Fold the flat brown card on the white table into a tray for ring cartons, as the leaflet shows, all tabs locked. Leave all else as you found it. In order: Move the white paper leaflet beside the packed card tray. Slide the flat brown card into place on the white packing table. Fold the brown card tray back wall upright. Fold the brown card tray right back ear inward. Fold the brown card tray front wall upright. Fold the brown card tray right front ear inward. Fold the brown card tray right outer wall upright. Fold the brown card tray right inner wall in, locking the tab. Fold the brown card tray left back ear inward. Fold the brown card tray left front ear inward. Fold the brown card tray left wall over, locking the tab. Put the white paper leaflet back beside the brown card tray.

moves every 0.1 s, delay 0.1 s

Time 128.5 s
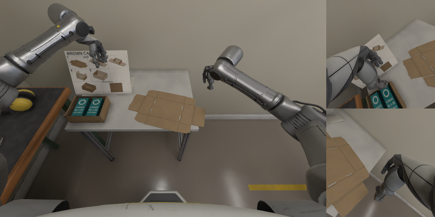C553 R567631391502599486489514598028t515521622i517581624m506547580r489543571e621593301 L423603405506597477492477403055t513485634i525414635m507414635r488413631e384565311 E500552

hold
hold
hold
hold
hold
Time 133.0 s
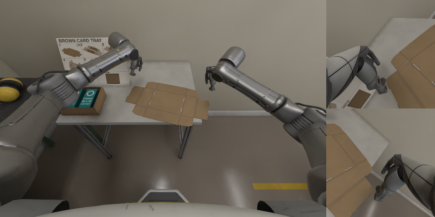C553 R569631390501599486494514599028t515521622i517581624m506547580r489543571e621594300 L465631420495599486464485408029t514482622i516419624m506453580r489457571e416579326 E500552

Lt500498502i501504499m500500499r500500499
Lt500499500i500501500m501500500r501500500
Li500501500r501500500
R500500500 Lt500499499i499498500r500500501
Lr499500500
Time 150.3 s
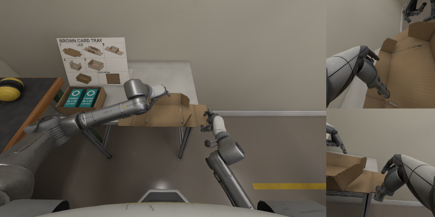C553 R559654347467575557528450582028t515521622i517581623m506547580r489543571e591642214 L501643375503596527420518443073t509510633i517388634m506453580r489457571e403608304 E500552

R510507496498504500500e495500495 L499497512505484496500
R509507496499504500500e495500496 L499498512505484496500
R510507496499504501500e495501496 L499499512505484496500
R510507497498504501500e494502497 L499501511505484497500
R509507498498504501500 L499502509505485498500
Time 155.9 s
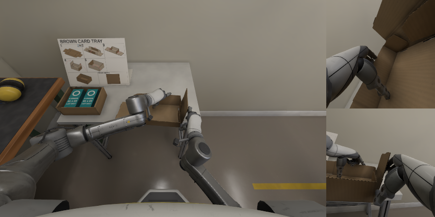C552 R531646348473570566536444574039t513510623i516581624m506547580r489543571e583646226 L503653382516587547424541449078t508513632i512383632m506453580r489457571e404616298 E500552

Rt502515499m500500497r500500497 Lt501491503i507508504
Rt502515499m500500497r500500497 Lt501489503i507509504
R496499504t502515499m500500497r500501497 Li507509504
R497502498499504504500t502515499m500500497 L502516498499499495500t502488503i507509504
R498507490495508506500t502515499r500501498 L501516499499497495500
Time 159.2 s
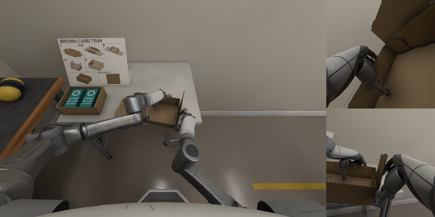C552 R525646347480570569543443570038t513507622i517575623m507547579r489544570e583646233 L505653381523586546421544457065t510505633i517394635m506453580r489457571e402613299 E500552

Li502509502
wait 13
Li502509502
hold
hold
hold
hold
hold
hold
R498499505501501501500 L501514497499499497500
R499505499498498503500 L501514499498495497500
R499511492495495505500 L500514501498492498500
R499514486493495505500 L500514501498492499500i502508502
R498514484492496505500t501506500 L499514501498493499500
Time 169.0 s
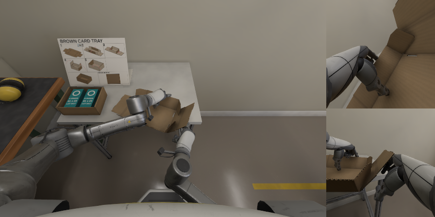C552 R527656330482574565561457566027t515521622i517581623m507547580r489543571e583646222 L504654382516588545425540447069t510505633i516388634m507453580r489457571e405617298 E500552

L499490501500499495500
R500500499 L486488513497496498500
L475494522493493501500t499503501i499496499
L481507517494494502500t499504500i499494498
L494516506497497501500i499494498
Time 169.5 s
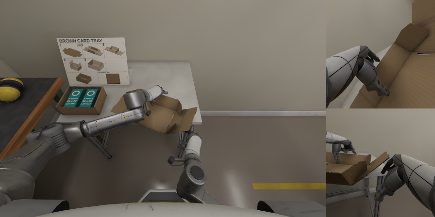C553 R530656325476575562556459572027t515521622i517581623m507547580r489543571e593642218 L499651386514590540429538441067t509507633i517394636m507453580r489457571e403612300 E500552

L500517500499498501500
L500517498
L500518499
hold
hold
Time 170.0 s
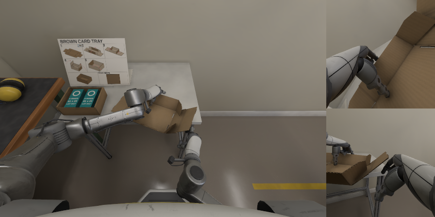C552 R530657325476575562557459572027t515521622i517581623m507547580r489543571e592643219 L497655389509592537429532438071t509509633i516391635m507453580r489457571e404611303 E500552

hold
Lt500502499
hold
R499500501
R498500501
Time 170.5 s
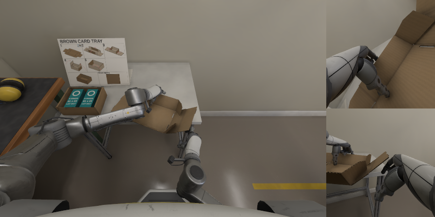C552 R530657326476575562557459572027t515521622i517581623m507547580r489543571e592643219 L497655389507593536428530437071t509509633i516390635m507453580r489457571e404610304 E500552

Lt500503499
hold
Lt500502499
Lt500500499
Lt500498501
Lt501496502
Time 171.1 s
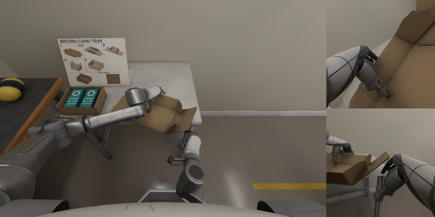C552 R530657326476575562557459572027t515521622i517581623m507547580r489543571e592643219 L497655389507593536428530437071t509509632i516390635m507453580r489457571e404610304 E500552

L500515499
hold
Lt500498500
hold
R498500500
R484500502500498500500
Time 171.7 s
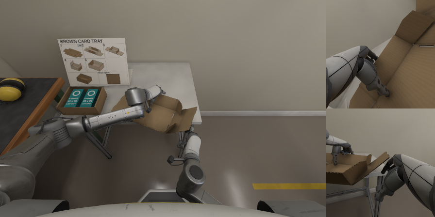C552 R530657326476575562557459572027t515521622i517581623m507547580r489543571e592643219 L497655389507593536428530437070t509508633i516390635m507453580r489457571e404610304 E500552

R469500503
R463499506500499500500e471509513
R465497508e471508516
R471497509500501500500
R477498508500503500500
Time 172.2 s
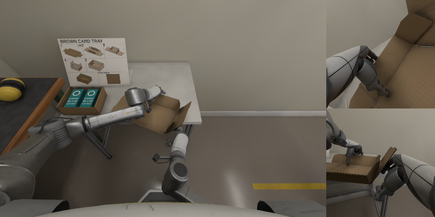C552 R514656328475575562556459572027t515521622i517581623m507547580r489543571e580646224 L497655389507593536428530437070t509508633i516390635m507453580r489457571e405610304 E500552

R483499506500509500500
R489500505501515499500
R492500505501518498500i500498500
R495500505501518498500e466500513
R497500504501511499500i500498501e483500514
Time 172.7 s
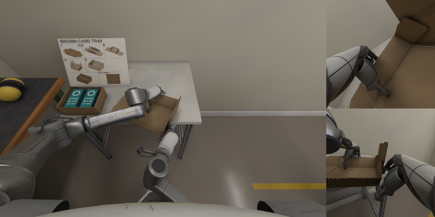C552 R508655331491574567570457557028t515521622i516582623m507547580r489543571e560648227 L497655389507593536428530437070t509508633i516390635m507453580r489457571e405610305 E500552

hold
R501500501
Ri500498500
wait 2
Ri500499499
hold
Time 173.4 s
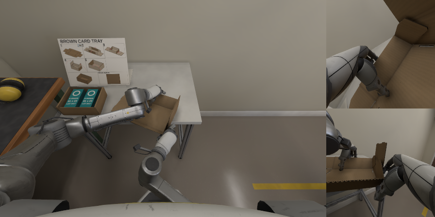C552 R508655332496573568573456552027t515521622i517580623m507547580r489543571e556648230 L497655389507593536429530437070t509507633i516390635m507453580r489457571e405610304 E500552

hold
hold
hold
hold
hold
Ri500499500
Ri500499500
Ri501500500
Ri501500500
Ri500500499
Ri499500500
hold
hold
Ri500499500
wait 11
R499496505500504499500e494500513 L501515498504504494500
R497491509501508498500e491500525 L502515496505508493500
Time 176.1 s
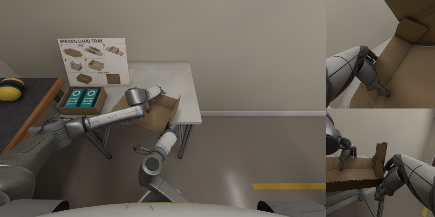C552 R508655332496573568573456552027t515521622i517581623m507547580r489543571e556648230 L497655389507593536429530437070t509507633i516390635m507453580r489457571e405610304 E500552

R498488511502505497500e499500530 L502514495504509493500
R501486512502500496500e509500528 L502515495504510493500
R503487512502496495500e513500522 L503514494505513492500
R504488512502494494500i500499500e513500517 L502514492506516491500
R503490511502492493500t501504500e516500512 L502514491506518491500
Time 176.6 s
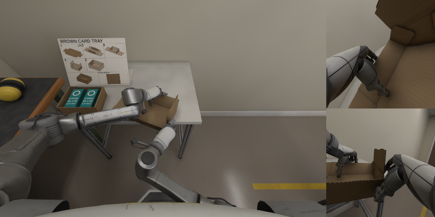C552 R508649337503571571573450547030t514518622i516581623m507547580r489543571e558648243 L498655387516591537419534452070t509508633i516389635m507453580r489457571e399603306 E500552

R501492509503491493500e518499511 L501515491505519492500i502499500
R500495507502494496500t501509500 L500516491504520492500
Rt502511499i501497499 L500516491503518492500i503501501
Rt502511499 L500516494502512493500i504503501
Rt502512499i501495499 L500517497i504504502
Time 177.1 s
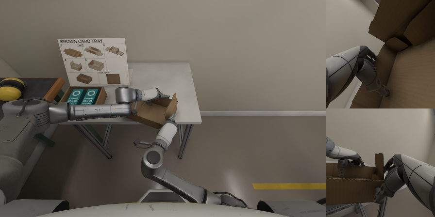C552 R509646339502569572563443552034t514515623i516583624m507547580r489543571e564648247 L498653382533587535411541482072t509507633i514385633m507453580r489457571e394590313 E500552

Rt502513498 Li505505502
Rt502514498 Li505505502
Ri501493498 Li505507503
Rt503515497
Rt503516497i502492498 Li504506503
Rt503517497 Li505508503
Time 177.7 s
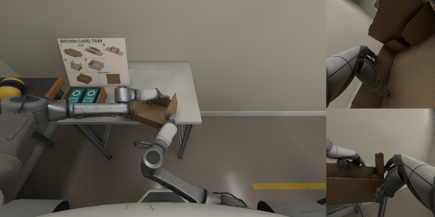C552 R509646339502569573563443552033t514516623i516584624m507547580r489543571e564648247 L498653382535587535411542485072t509507633i515384633m507453580r489457571e395588313 E500552

Ri502490497 Li505509503
Rt503518496 Li505510504
R499499504t503518496i502489497 Li505510504
Rt503518496
Ri502488496 Li505509503
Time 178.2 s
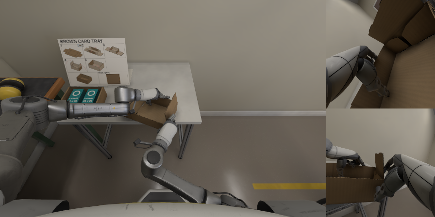C552 R509646339502569573564443552028t515521621i516583624m507547580r489543571e564648247 L499653382536586535411543485072t509508633i516387634m507453580r489457571e394589313 E500552

Rt502512498
Rt502511498i502488496 Li504509503
R497498504502497497500 Lm500501500
R495495505506492493500t502510499
R493493506507487490500i503487496
R491494508503484490500
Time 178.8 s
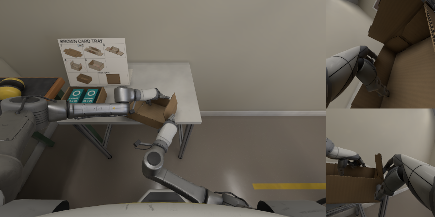C552 R509645340501566575559439553027t515522621i516582623m507547580r489543571e567648248 L498653382536586535411543486071t509508633i517388634m507453580r489457571e395588313 E500552

R489497510497484491500t502510500
R490501512492485493500i501494499
R491504513487487496500i500497500e508497514
R493507513485490497500t502510500i500500501e502497514
R494510513483492497500i499503502e496498513 Lm499500501
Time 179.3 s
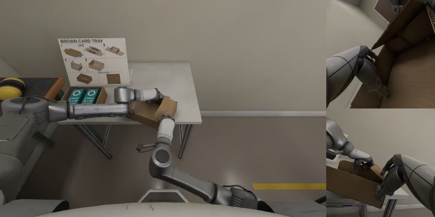C552 R503644342490573568534438571022t515522621i518572620m507547580r489543571e575646254 L499653382538585536411545487072t509509633i517388634m507453580r489457571e395589313 E500552

R496514512482494497500i499504503e492499512 Li503508502
R496517511481494496500t502509500i499505505e491499513
R497520511480494495500i498506507e492498515 Li504506502
R499523510479493494500i498507509
R504518508481493493500t501506499i499506505e503493525 Li505503501
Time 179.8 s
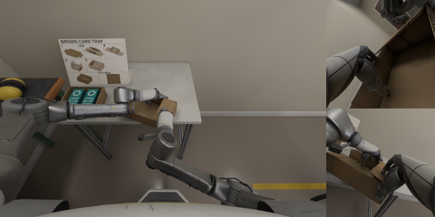C552 R501647344488590541522462590023t515523622i517576621m507547580r489543571e572645260 L498653383538585536412545487069t509507633i515392635m506453580r489457571e395590314 E500552

R508512504483492493500i499504503e512490530 Lm501501501
R511510501484490493500e512491525 Li505506502
R512509497486488493500t501505499e512493516 Li505506502m501502500
R510505493488486494500r500501503 Li505508502
R508504490490484496500t500502499i500498499 Li505510503
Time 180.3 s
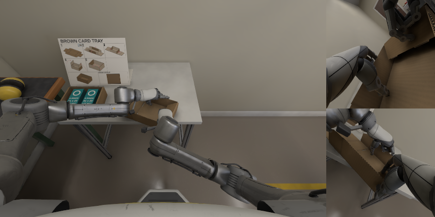C552 R504652342496599512503489599024t516525622i516584626m507547580r489543569e575641272 L499653382538586535412545486069t509507633i516390634m506453581r489457571e395589313 E500552

R507504488491483497500t499498500i500496498r500500504 Li505510503
R506504488492483498500t499494501i500494498 Li505510503
R506504490492483498500t499494501i500494498 Li505511503
R506504493492483499500i500494498 Lm501501500
R507504497493483499500i501494498m500499500
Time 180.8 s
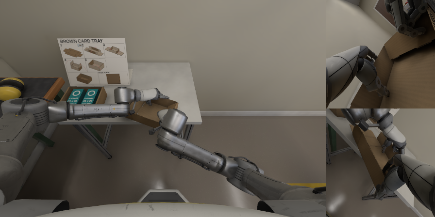C552 R505652336503600497471504596027t515523622i516584625m507548580r489544572e582638277 L499653382538586535412545486069t509508633i516392635m507453580r489457571e395590312 E500552

R507504500494482499500t500499500i501494499
R507504503495482499500r500499501e520487514
R507504505497482499500 Lm500501501
R506504506498481500500
R506504507499481501500
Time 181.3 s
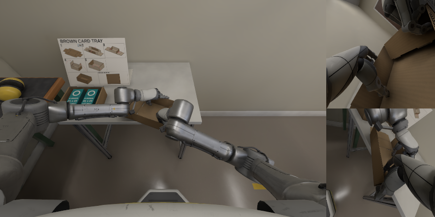C552 R507652337509599491441513580026t515521622i517579623m507547580r489542572e590631285 L499653382538586535412545486069t509508633i516392635m507454580r489457571e395590312 E500552

R506504507500482502500i499499500r500501500 Lm500500501
R506503508501482503500i499500500
R506503508501481503500i499501500 Li506510503
R506505507499484500500m499500501
R505509507495489493500i499501501
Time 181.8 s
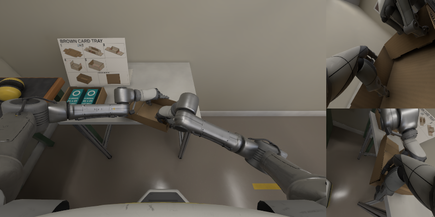C552 R509652340509600495417510554026t515521622i517578623m507547580r489543572e599624290 L499653382538586535412545486069t509508633i516392635m507454580r489457571e395590312 E500552

R504512505492492487500i499501501
R502514503492492484500 Lm500500501
R502512501493493487500
R502507500496496494500i500501500m501499503r500500499
hold
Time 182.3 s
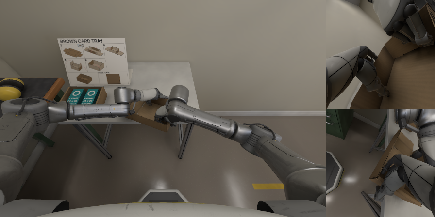C552 R510657342530595488413532537027t515521622i517580624m506547579r489543572e594617302 L499653381538586535412545486070t509508633i516391635m507453580r489457571e395590312 E500552

hold
Rt501503500i501496500m500500501
R503503499t501505500i501494500 Lm500499501
hold
Rt501504500i501495500
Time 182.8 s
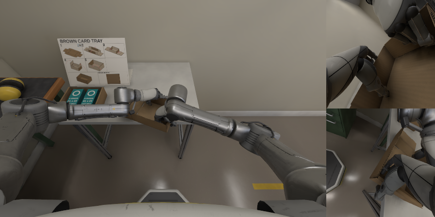C552 R510657342531594488413534536023t515523622i517577624m507547580r489543571e594616302 L499653381538586535412545486070t509508633i516391635m507453580r489457571e394590312 E500552

Rt501504500i500499500
Rt501504500 Lm500500502
Rt501505500
Rt500500499i500499500
Rt500507498i501491497m500500499r500500499
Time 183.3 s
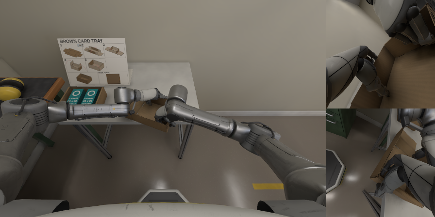C552 R510657342531594487413534536016t516529622i517575624m507547580r489543571e594616302 L499653381538586535412545486070t509508633i517391635m506453580r489457571e394590312 E500552

Rt501515495i503483493m500500497r500500497
Rt502522493i504478490
Rt502521493m500500496r500500497
Rt502522493i503481492m500500497r500500497
Rt502522492i502485494m500500497r500500497
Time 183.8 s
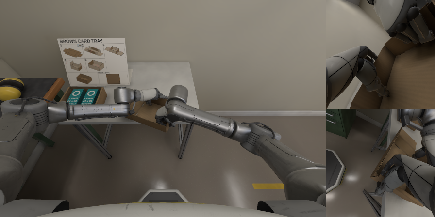C552 R511657342531594488413534536005t517534621i519563620m507547576r489544568e594617302 L499653381538586535412545486070t509508633i517391635m506453580r489457571e394590312 E500552

R500500501t502523492i502491497m500500497r500500497
R499500501500499499500t502523492i501494499m500500497r500500497 Lm501500502
R500500501t502523491m500500497r500501497
R499500500t502522491m500500497
R499500501500500500500t502522490m500500497r500501497 Lm500500502
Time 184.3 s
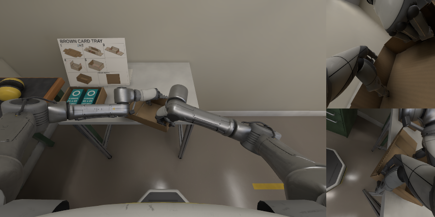C552 R511657342532594488413534535000t517536622i520559619m507547572r489545565e594616303 L499653382538586535412545486070t509508633i517391635m507453580r489457571e394590312 E500552

R499500501t502522490i501492497m500500497r500501497
Rt502522490i501493498m500501497
R499499501t502522490r500500498
Rt503522490r500500498
R499499501t503522490
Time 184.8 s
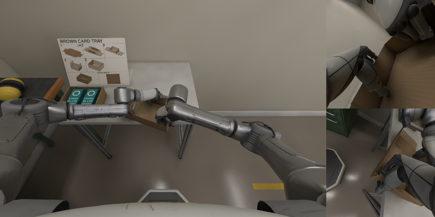C552 R511657341532594488413534534001t517536622i520559620m507549568r489547562e594616303 L499653382538586535412545486070t509508633i517391635m507453580r489457571e394590312 E500552

R499498501t503522489
Rt503522489
R499498501t503522489
Rt503522489
R499497501t503522489 Li505511503
Rt503522489 Lm499499502
Rt503522488
Rt503522488
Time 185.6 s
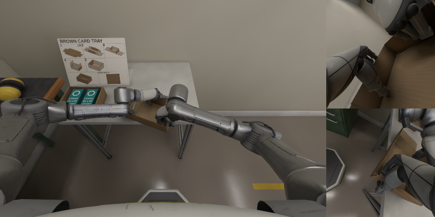C552 R511656341532594488413534534001t517537622i520559621m507549568r489547560e594616302 L499653381538586535412545485070t509508633i517391635m506453580r489457571e394590312 E500552

Rt503522488i501493497 Lm500499502
Rt503522488
Rt503522489
Rt503521489
Rt503522488i500493498 Li504512503
Rt503522488 Lm501500502
Rt504522488i501493498
Rt503522488
Rt503522488
Rt504522488
Rt504522488
hold
Li505511503
hold
hold
Lm499499502
Rt504522487i501494498
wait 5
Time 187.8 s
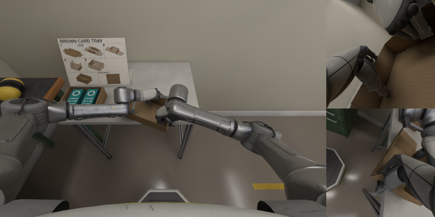C552 R511656341533594488413535534001t518538622i520560621m507549568r489547560e594616303 L499653381538586535412545485070t509508633i517391635m507453580r489457571e394590312 E500552

Rt504522487i500494499 Lm501500502
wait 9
Lm499499501
hold
hold
hold
hold
hold
Lm501500502
hold
Lm501500503
Li504511503
hold
Lm500500502
hold
hold
hold
hold
Lm499500501
Li505512503
hold
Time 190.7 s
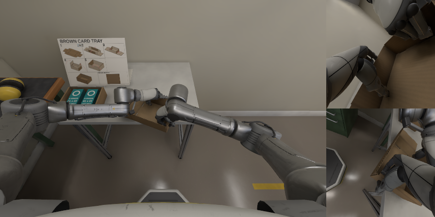C552 R511656341533594488413535534001t518538622i519560622m507549568r489547560e594616303 L499653381538586535412545486070t509508633i516391635m507453580r489457571e394590312 E500552

hold
hold
Lm500499502
hold
Lm501499502
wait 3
R499500500 L502518501497495499500
R499501500 L502516504496489499500
R499502499 L500503503497492499500
L500487503497497499500i502508502
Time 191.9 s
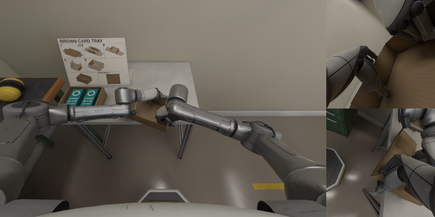C552 R511656341532594488413534534001t518538622i519560622m507550568r489547560e594616303 L499653382535586537413544478068t509508633i518394636m507453579r489457571e394594310 E500552

R502501500500500500500 L504471501497500499500t500502500
R505500500500498500500 L509460495496502499500t500504500i499500500m499500500
R509500500500496500500 L514465491495501499500i497490498m500501499
R513500503500493501500 L519474491494500499500i496487497
R517500507500491501500 L526481492493500500500m500500499
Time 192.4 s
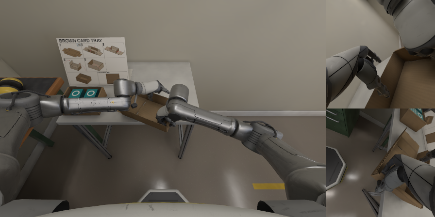C553 R513656341533594489412535531001t518538621i519561622m507550568r489547560e596615301 L502639380535588531414543473068t509510633i519398637m507453582r489457571e392583312 E500552

R520500509500490500500 L533485492493499501500i498495498
R521500509500489500500 L537490493493498501500
R521500509500488500500 L541492494493498501500i500499500
R521500509500488500500 L542495496492499501500
R520500508500489500500 L543497498492499500500
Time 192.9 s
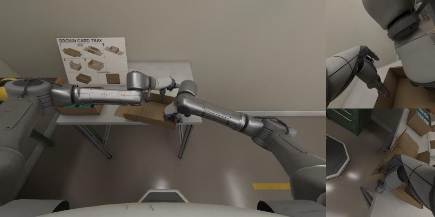C553 R523656346534594496407535513001t518538621i519561622m507550568r489547560e603609302 L520633376534592520414539466073t509510633i516388634m507453581r489457571e404578321 E500552

R517500506500491500500t503522488i501492497 L542499499492500500500
R515500505500492500500t503521488 L539500500493501500500e542483519
R511500504500494500500t503521488 L534501500494502500500e539482516
R507500503500496500500t503521488 L528501500496502500500e534485512
Rt503521488 L516500499498501500500e521489507
